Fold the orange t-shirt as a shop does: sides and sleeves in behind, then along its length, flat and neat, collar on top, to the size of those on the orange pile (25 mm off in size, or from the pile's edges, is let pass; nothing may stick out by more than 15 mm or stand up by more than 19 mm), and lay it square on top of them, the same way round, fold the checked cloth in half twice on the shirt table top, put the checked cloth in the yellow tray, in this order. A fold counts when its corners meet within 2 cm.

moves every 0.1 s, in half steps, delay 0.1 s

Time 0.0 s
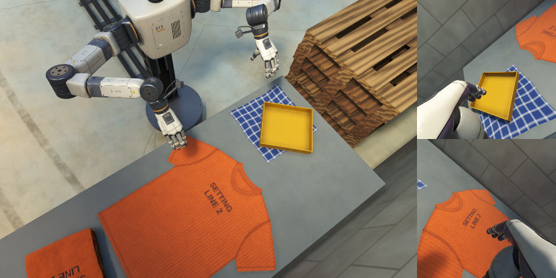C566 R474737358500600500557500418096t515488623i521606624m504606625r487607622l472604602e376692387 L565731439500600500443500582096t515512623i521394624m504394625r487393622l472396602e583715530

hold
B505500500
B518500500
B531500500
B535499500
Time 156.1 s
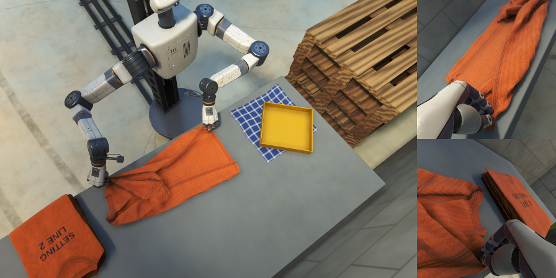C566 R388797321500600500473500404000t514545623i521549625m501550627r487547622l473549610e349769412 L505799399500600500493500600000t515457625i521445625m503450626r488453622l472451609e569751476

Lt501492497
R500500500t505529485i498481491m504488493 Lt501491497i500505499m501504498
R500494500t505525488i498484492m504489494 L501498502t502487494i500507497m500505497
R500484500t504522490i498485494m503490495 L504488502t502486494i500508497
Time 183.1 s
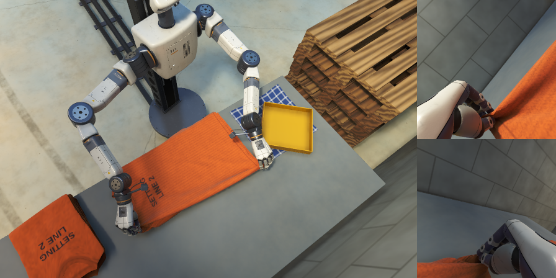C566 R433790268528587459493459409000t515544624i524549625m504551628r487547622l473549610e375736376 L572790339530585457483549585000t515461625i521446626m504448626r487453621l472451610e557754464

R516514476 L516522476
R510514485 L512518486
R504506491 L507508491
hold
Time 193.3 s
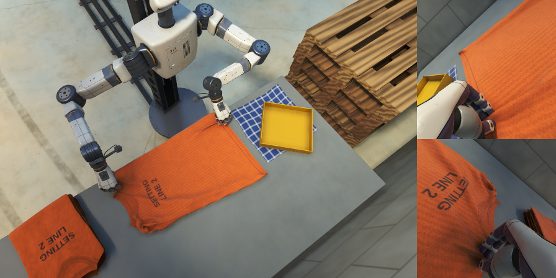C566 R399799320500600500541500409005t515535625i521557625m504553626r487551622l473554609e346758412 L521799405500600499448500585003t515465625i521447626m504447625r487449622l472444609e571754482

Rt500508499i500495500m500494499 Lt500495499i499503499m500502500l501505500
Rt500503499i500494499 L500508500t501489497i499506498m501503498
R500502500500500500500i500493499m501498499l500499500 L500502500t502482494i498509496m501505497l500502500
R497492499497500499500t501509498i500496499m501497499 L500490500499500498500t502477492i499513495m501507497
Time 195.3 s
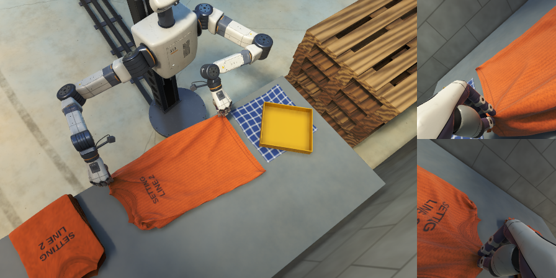C566 R398779319507599489535487407000t515536626i522549625m504550627r487547622l472549609e345759414 L522779405508599490448513585000t515461625i524449626m504451626r487453622l472451609e572744481

hold
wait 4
R498488501497500499500 L498490501499500498500
R497476502497502499500e502508496 L497476502496502498500
R492460502495504499500 L493460504495504499500
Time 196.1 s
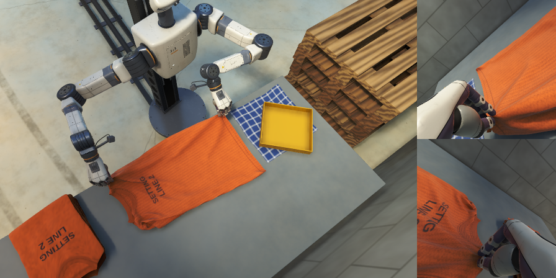C566 R398778319507599488535486407000t515536626i522549625m504550627r487547622l472549609e345759414 L522778405508599489448514585000t515461625i524449626m504451626r487453622l472451609e572743481

R490448503495506499500 L491450505495504499500
R487432505492508498500 L489434504494504497500e499460498
R485422506490510499500 L485424506492504495500e494452494
R483418507488512500500 L485418506490504494500e496452498
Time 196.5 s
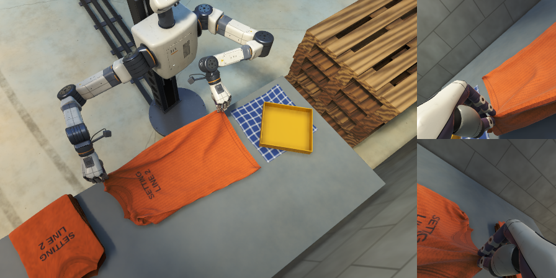C566 R396766320508598483530481407000t515536626i522549625m504550627r487547622l472549609e345760414 L520766406510598484451518585000t515461625i524449626m504451626r487453622l472451609e572738480

R485418506490512499500 L484418505490506494500
R485416506490510499500 L485418506491506496500
R484416505490510499500e509490476 L485420506491506496500
R482416506490510499500e512490472 L483418507491506496500
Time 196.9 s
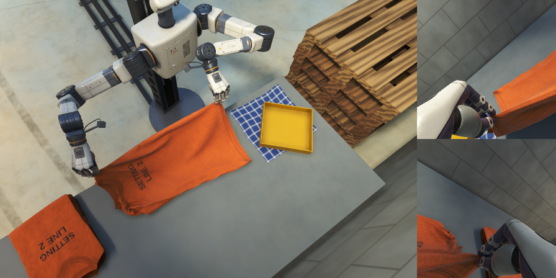C566 R393749321507597475523474406000t515536626i522549625m504550627r487547622l472549609e346757412 L517750407512597477455526586000t515461625i524449626m504451626r487453622l472451609e571729480

R485416506490510499500 L483418507490504494500
R483418507488510500500 L483418507490504494500
R483418507488510500500 L483420507491504496500t502479492i496513495e486448504
R482418508490512499500 L483420510491506496500e488432519
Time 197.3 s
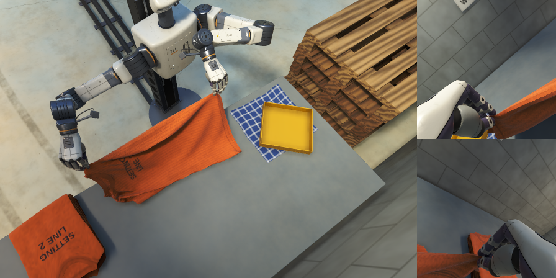C566 R389732322506594467516466407000t515536626i522549625m504550627r487547622l472549609e348755407 L513733408515594470459533585000t515461625i524449626m504451626r487453622l473451609e568720479

R483418510490512499500 L483420510491506496500e486428524
R481416511491510501500 L481420511489504497500
R481416511489510502500 L481420511489504497500
R481418511489510502500 L479422512491504496500e481440523
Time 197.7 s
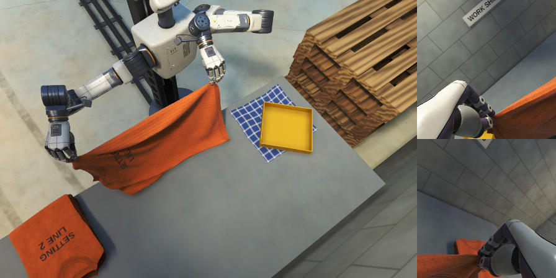C566 R385715324504592460509460409000t515536626i522549625m504550627r487547622l472549609e351750400 L510717410516592463462540584000t514461625i521449626m504451626r487453622l473451609e565707483

R479420512488510500500 L479422512491504496500e479432531
R479418515490510499500 L479420515490504494500
R477418516490510499500 L477422516490504494500
R480418514489510502500 L479424515491504496500e478458518
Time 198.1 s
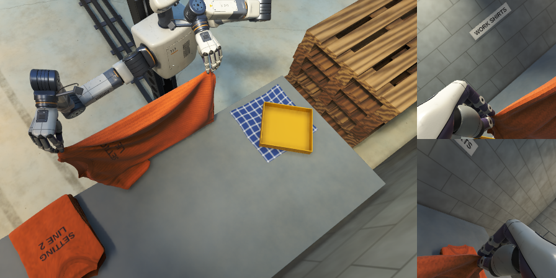C566 R381698326501589454502453411000t515536626i522549625m504550627r487547622l472549609e355743394 L505700412518588457466547582000t514461625i521449626m504451626r487453622l473451609e561696487

R479420512489510502500i498491496 L478424513489504497500e475446533
R479420515489510502500 L479424515489504497500e475450533
R477422516491510501500 L480424517491504496500e476460521
R482430513491508501500 L480432514492504498500e479472512
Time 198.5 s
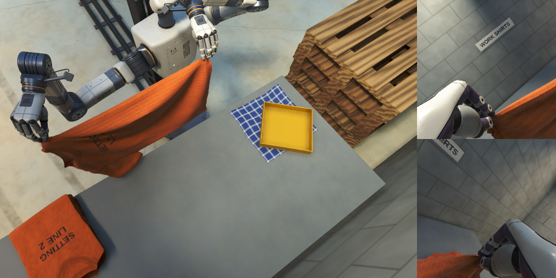C566 R376682329498585447497447415000t514536626i521549625m504550627r487547622l472549609e362734386 L501685415519585450470553579000t514461625i521449626m504451626r487453622l473451609e556686492

R486442508491506501500 L485444509494504497500e480476509
R488456507494506501500 L488460507495502499500e485480514
R490468506496504500500 L492470507496502498500e489482516
R495482503 L496484505e494488513
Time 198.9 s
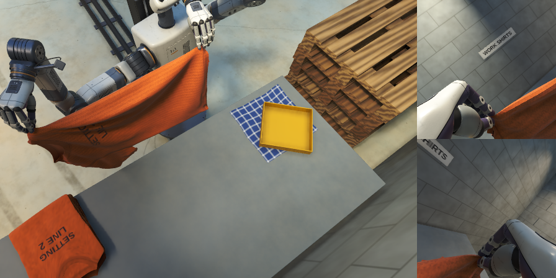C566 R373671331495582444493443418000t514536626i521549625m504550627r487547622l472549609e368726382 L498674416519582447472557578000t514461625i521449626m504451626r487453622l473451609e552681495

hold
L500500500498500501500
hold
R500500500500502500500
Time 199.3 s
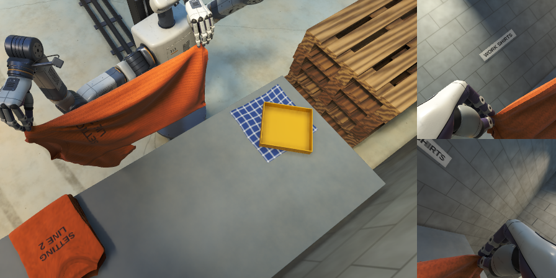C566 R373669331495582443493443418000t514536626i521549625m504550627r487547622l472549609e369724382 L497673417519582446473558577000t514461625i521449626m504451626r487453622l473451609e551679496

R501500502
hold
hold
hold
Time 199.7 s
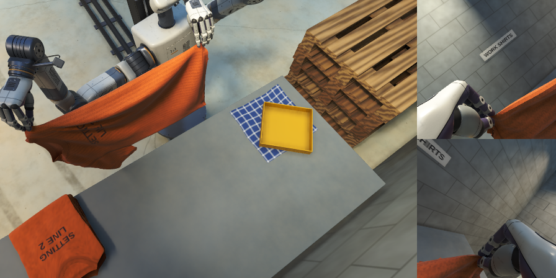C566 R373669331495582443492443418000t514536626i521549625m504550627r487547622l472549609e369724382 L497673417519582446473558577000t514461625i521449626m504451626r487453622l473451609e551679496

hold
hold
hold
hold
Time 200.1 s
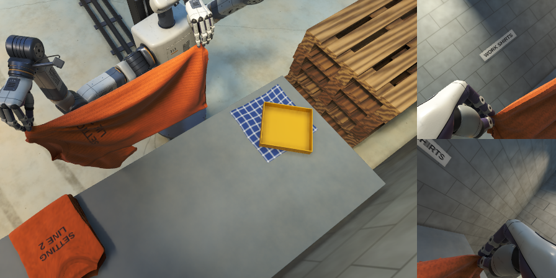C566 R373669331495582443492443418000t514536626i521549625m504550627r487547622l472549609e369724382 L497673417519582446473558577000t514461625i521449626m504451626r487453622l473451609e551679496

hold
hold
hold
R500508500 L500508500
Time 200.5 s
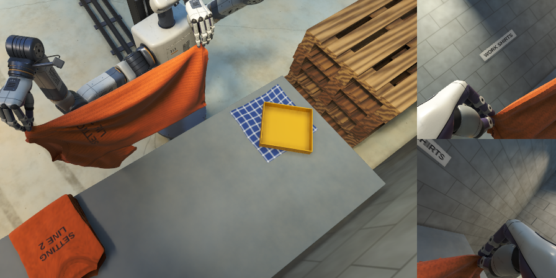C566 R373669331495582443492443418000t514536626i521549625m504550627r487547622l472549609e369724382 L497673417519582446473558577000t514461625i521449626m504451626r487453622l473451609e551679496

R499518498 L500516500
R498532497 L500528500
R500540496 L498536501
R500552496 L498548501
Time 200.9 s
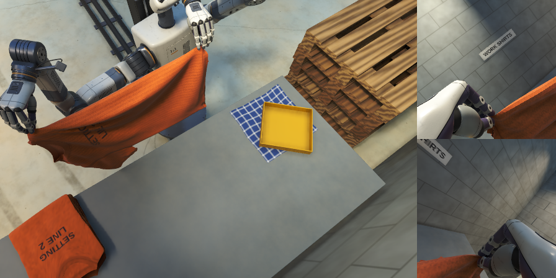C566 R373674330495582443492443418000t514536626i521549625m504550627r487547622l472549609e367728383 L497677417519582445473558577000t514461625i521449626m504451626r487453622l473451609e552680496

R501560495 L499556503502500499500
R504564491 L501560502
R508564486 L502560499
R512562481e470542536 L504556495500498500500
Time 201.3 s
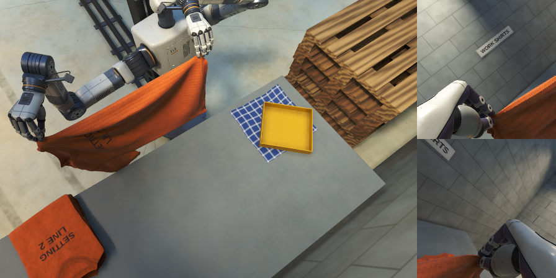C566 R373686329494582443492443418000t514536626i521549625m504550627r487547622l472549609e359738389 L497688417519582446473558577000t514461625i521449626m504451626r487453622l473451609e555684495

R517560478e476540530 L508554493e511514496
R521554473500498500500 L509550492
R526548469 L511546491501498502500
R530546464 L513542487
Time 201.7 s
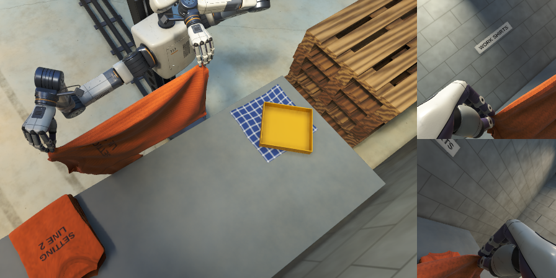C566 R377698324495582443493443418000t514536626i521549625m504550627r487547622l472549609e354745395 L499699415520582446472558577000t514461625i521449626m504451626r487453622l473451609e558687493

R535542461 L515536486502498499500
R538534459500498500500 L518530483
R541526455 L518526483500498500500
R542522454 L519522482
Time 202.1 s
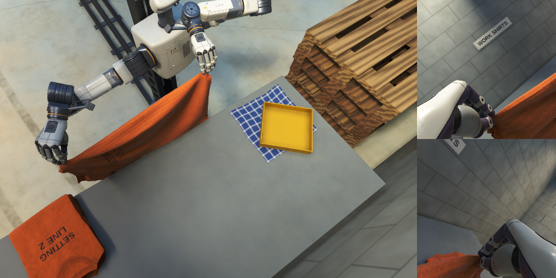C566 R384706316495582443494443418000t514536626i521549625m504550627r487547622l472549609e352747398 L502706412521582447471557577000t514461625i521449626m504451626r487453622l473451609e560691491

R542524454498498501500 L520522483500498500500
R542524457 L522522482
R541526455499498498500 L521524481500498500500
R542526457499498498500 L522526478
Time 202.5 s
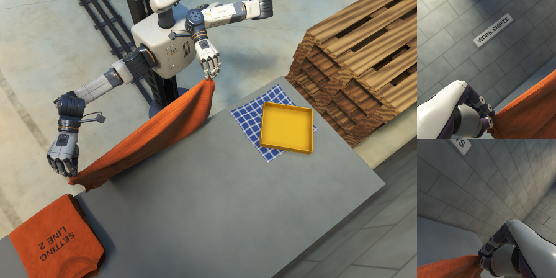C566 R393711307495582443495443418000t514536626i521549625m504550627r487547622l472549609e354744395 L506711409521582447470557577000t514461625i521449626m504451626r487453622l473451609e563695490

R540528458 L523528477500496500500
R540530458498498501500 L528530477e511518498
R540532458 L529530474e512518500
R541532459497498499500 L530532473
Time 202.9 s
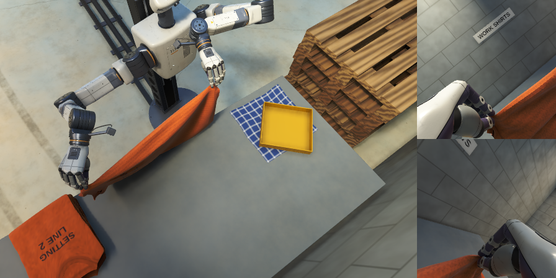C566 R402717298496582442496442418000t514536626i521549625m504550627r487547622l472549609e356742392 L511717404522582448469557576000t514461625i521449626m504451626r487453622l473451609e565699489

R541534459 L532532472497498499500
R539536460498498501500 L533536469
R540536462498496501500 L535536468
R539538463 L536538467
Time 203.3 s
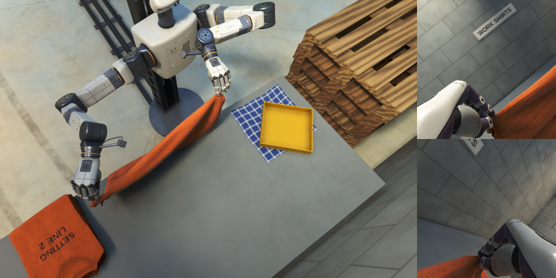C566 R410724289497581442497442419000t514536626i521549625m504550627r487547622l472549609e359740389 L518724398523582447468558575000t514461625i521449626m504451626r487453622l473451609e568704489

R539538463497498499500 L536538467500498500500e511526498
R537538464497498499500 L536538467e507524496
R537538464 L535540465e510528497
R537540464499498498500 L538538466e510530497
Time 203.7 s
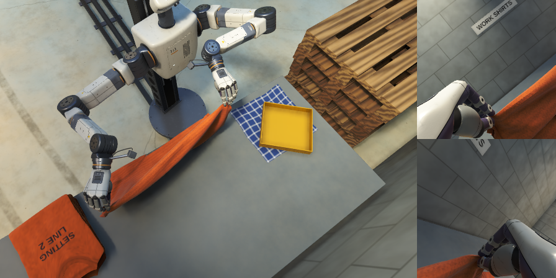C566 R418732282498580441498441420000t514536626i521549625m504550627r487547622l472549609e363739385 L525732391523582447467558575000t514461625i521449626m504451626r487453622l473451609e570710488

R539540463497496499500 L538540466
R539540463 L538538466497498499500
R539538463498498501500 L535540465
R539540463498498501500 L537540464
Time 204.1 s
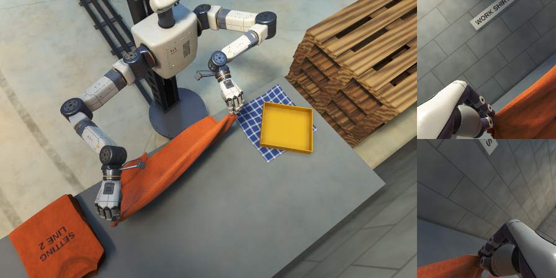C566 R426740274500580440500440420000t514536626i521549625m504550627r487547622l472549609e368737381 L533740384524581447467558574000t514461625i521449626m504451626r487453622l473451609e572717487

R539540463e531492477 L538540466e504526495
R539540463497496499500e533490478 L538540466e505526497
R537536464 L536538467e500522493
R533534469 L532534472500498500500
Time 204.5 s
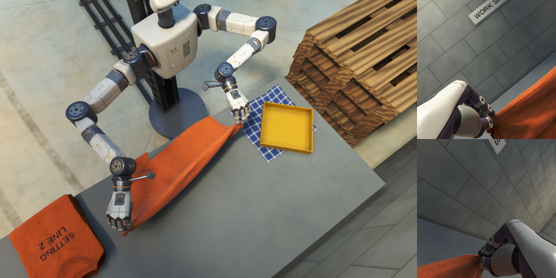C566 R434748267501579439501439421000t514536626i521549625m504550627r487547622l472549609e375736376 L540748376524581447467558574000t514461625i521449626m504451626r487453622l473451609e573723486

R529528474498498501500 L527528475
R521522481 L519522482
R513514487 L513514487
R508506493499500498500
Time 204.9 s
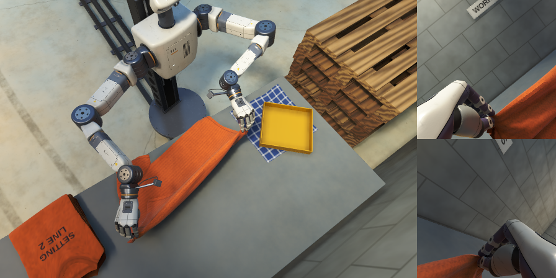C566 R439754262501579438502438421000t514536626i521549625m504550627r487547622l472549609e381736373 L546754372525581447466558574000t514461625i521449626m504451626r487453622l473451609e573727485

R503502498 L502502499
hold
hold
hold
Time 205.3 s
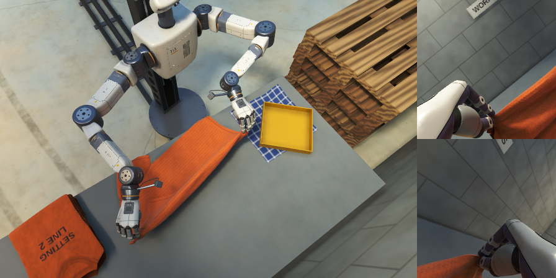C566 R440754261502579438502438421000t514536626i521549625m504550627r487547622l472549609e382736372 L546754371524581447466558574000t514461625i521449626m504451626r487453622l473451609e573728484

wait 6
R497500499 L499498498
R488500500 L495498496 B500500502
R478500502500502500500 L489498493500502500500 B500500506
R467500503500504500500 L482500490500504500500 B500500509
R457498502500506500500 L476500484500506500500 B500500512
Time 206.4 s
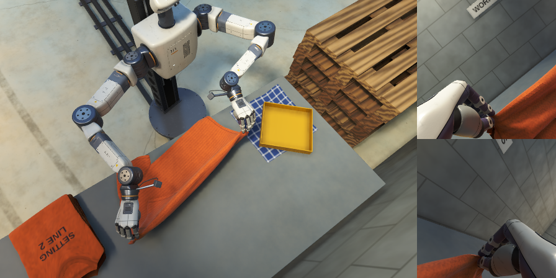C566 R439754261502579438502438421000t514536626i521549625m504550627r487547622l472549609e382736372 L546754371525581447466558574000t514461625i521449626m504451626r487453622l473451609e573727484

R446500504500508500500 L470500481500506500500 B501500515
R438500504500508500500 L465500476499508498500e483494475 B501500518
R430500504500508500500 L463500473500508500500 B501500520
R427498506500508500500 L459498473498510501500 B500500521
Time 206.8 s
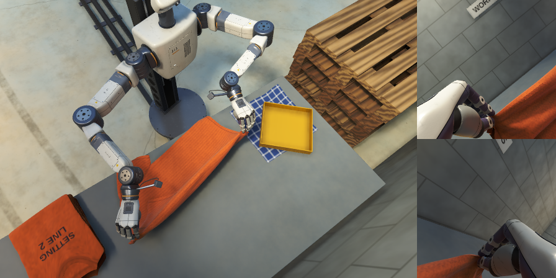C566 R440754261502579438502438421000t514536626i521549625m504550627r487547622l472549609e382737372 L546754371525581447466558574000t514461625i521449626m504451626r487453622l473451609e571728486

R423498508500510500500 L456500473498510501500 B500500522
R421500507500510500500 L458500472500510500500 B501500522
R422500506500510500500 L458498472500510500500 B501500522
R426502504500508500500 L460500472500508500500e481498472 B501500521
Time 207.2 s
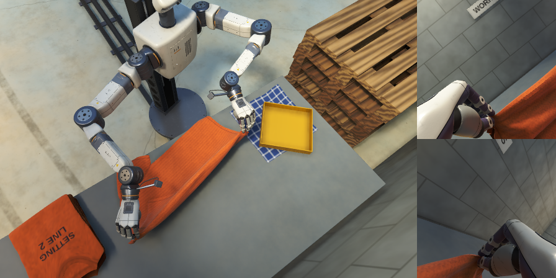C566 R440754262502579438502438421000t514536626i521549625m504550627r487547622l472549609e382739372 L546754371524581447466559574000t514461625i521449626m504451626r487453622l473451609e569728488

R429500505500508500500 L461500474500508500500e482496473 B501500520
R436498505500508500500 L465498476500508500500e484498477 B500499518
R446500504500508500500 L470500481500508500500e486498480 B500499516
R454500501500506500500 L474500483 B500501513
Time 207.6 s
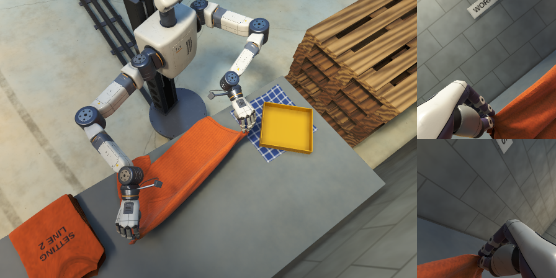C566 R440754261502579438502438421000t514536626i521549625m504550627r487547622l472549609e383740373 L546754371524581447466558574000t514461625i521449626m504451626r487453622l473451609e566728489

R466498501 L483500487499504498500 B500501509
R480498502498502501500 L490500492 B500500506
R488502500
hold
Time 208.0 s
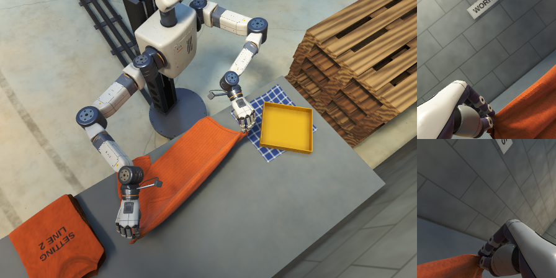C566 R440754262502579438502438422000t514536626i521549625m504550627r487547622l472549609e384741373 L546754371525581447467559574000t514461625i521449626m504451626r487453622l473451609e564728490

R500500500 L500500500
hold
hold
hold
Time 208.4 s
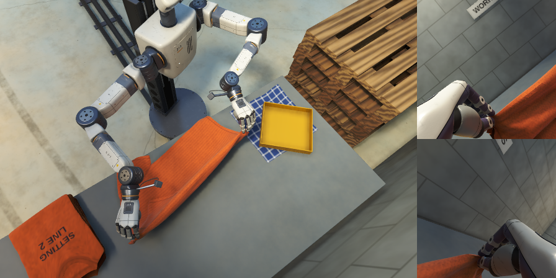C566 R440754261502578438502438422000t514536626i521549625m504550627r487547622l472549609e384741373 L546754371525581447467559574000t514461625i521449626m504451626r487453622l473451609e564728490

hold
hold
R500498500 L500498500
Re502512499 Le498504501
R500498500e503524498 L500498500e498508501
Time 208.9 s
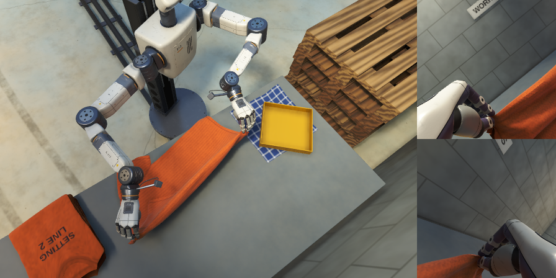C566 R440754261502578438502438422000t514536626i521549625m504550627r487547622l472549609e384741373 L546754371525581447467559574000t514461625i521449626m504451626r487453622l473451609e564728490

Re503532498 Le497512502
Re505532497 Le497512502
Re507536496 Le497516502
Re507538496 Le497516502
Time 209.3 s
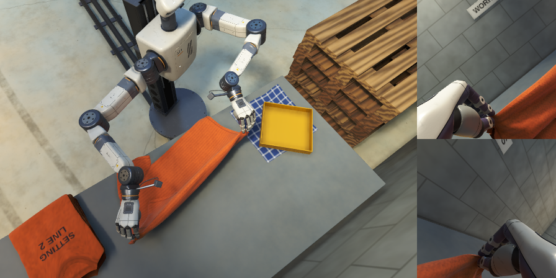C566 R440754261502578438502438422000t514536626i521549625m504550627r487547622l472549609e384746373 L546754371525581447467559574000t514461625i521449626m504451626r487453622l473451609e564730490

Re507536496 Le495516503
Re509538495 Le495518503
Re509536495 Le494518501
R500498500e509530495 L500500500e495514503
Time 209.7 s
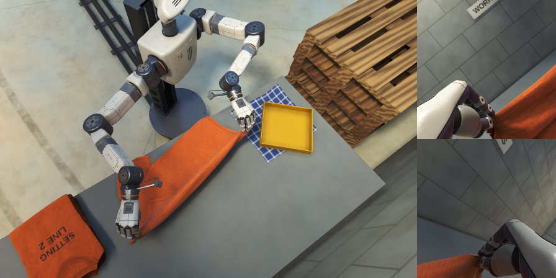C566 R440754261502579438502438422000t514536626i521549625m504550627r487547622l472549609e386754372 L546754371525581447467559574000t514461625i521449626m504451626r487453622l473451609e563733490

Re507522496 Le497510502
R500502500
R500500500
hold
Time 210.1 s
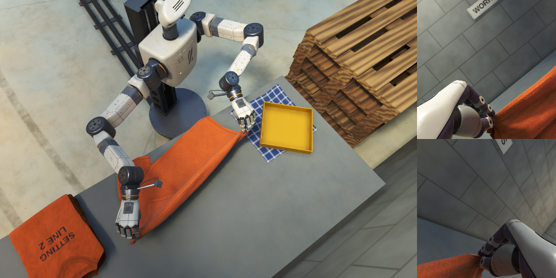C566 R440754261502578438502438422000t514536626i521549625m504550627r487547622l472549609e387759371 L546754371525581447467559574000t514461625i521449626m504451626r487453622l473451609e562736490

hold
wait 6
R504504495 L505506497
R509510492 L509510492
R515518486498500501500 L515518486
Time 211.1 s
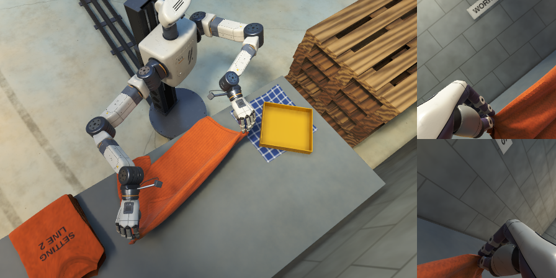C566 R440754261502578438502438422000t514536626i521549625m504550627r487547622l472549609e387758371 L546754371525581447467559574000t514461625i521449626m504451626r487453622l473451609e562736490

R519524482497498499500 L519524482497500499500
R523530477496498500500 L523532477
R529536474496498500500 L529534474497498499500
R531538470 L531538470
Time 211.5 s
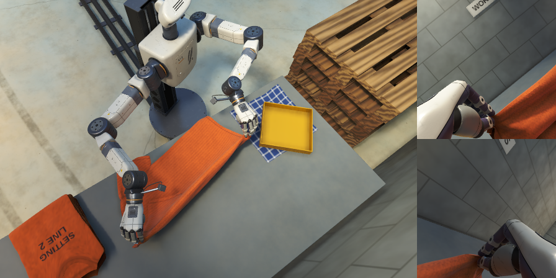C566 R444759258502577437503437423000t514536626i521549625m504550627r487547622l472549609e390758369 L550759367525580446467560573000t514461625i521449626m504451626r487453622l473451609e562740489

R531538470497498499500 L531538470497498499500
R531538470495498499500 L531538470
R530538473 L530538473
R530538473496498500500 L530538473497500499500e491522485
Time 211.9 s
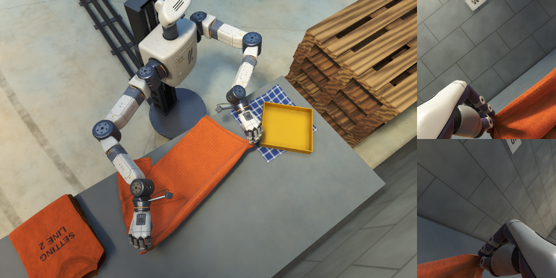C566 R450766252503576435504435424000t514536626i521549625m504550627r487547622l472549609e396758366 L556766361526580445466560572000t514461625i521449626m504451626r487453622l473451609e561746485

R529536471496498500500 L529538471496500498500
R531536470 L531536470496498498500
R532538472496500500500 L531536470
R532538472495498499500 L532538472497498499500
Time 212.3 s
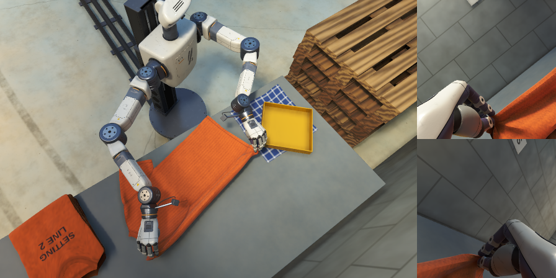C566 R456774246504574433505433426000t514536626i521549625m504550627r487547622l472549609e403759363 L563774355527578444466562571000t514461625i521449626m504451626r487453622l473451609e559751481

R529538471 L530538473
R529538471496500500500 L529538471
R530538473496500500500 L529538471497500499500
R530540473496498500500 L530542473497498499500
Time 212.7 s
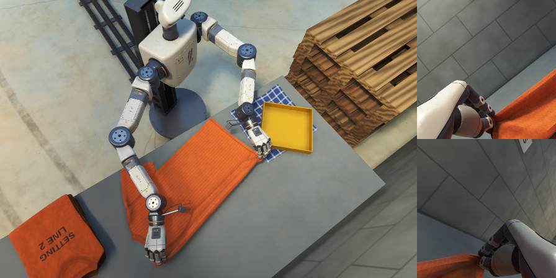C566 R463782240505572431505431428000t514536626i521549625m504550627r487547622l472549609e413761360 L569782349528578444466563570000t514461625i521449626m504451626r487453622l473451609e555758477

R526540473 L527542475497498499500
R522538478 L522538478
R517534485 L516532484
R513526490 L510524489499500498500
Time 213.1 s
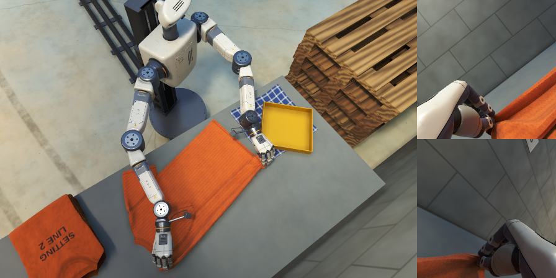C566 R468790234505571430506430429000t514536626i521549625m504550627r487547622l472549609e424765358 L574790344528577443465564569000t514461625i521449626m504451626r487453622l473451609e549764471

R506518494e522504498 L506518494
R502510496 L505510497
L502504499
hold
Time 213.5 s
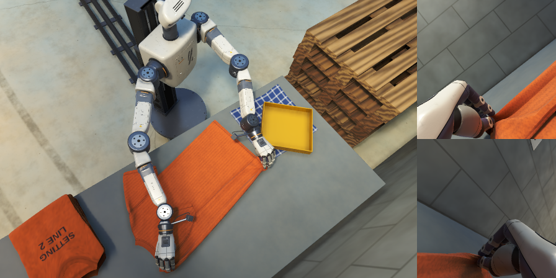C566 R470794233506571430506430429000t514536626i521549625m504550627r487547622l472549609e429766358 L576794342529577443466564569000t514461625i521449626m504451626r487453622l473451609e546767469

hold
hold
R500498500t502522492i499493497m500494496r500502500l500502500 L502498499t503482494i499510496m501503498r500498500l499498500
R502496499t501508497i500505501m499506499r500507500l499508501 L502496496t502496497i500498499m500493499r500493500l499492501
R501492497t501492499i500517501m500515499r499517501l499518501 L502492496t501511499i500485500m500484500r499483500l498479501
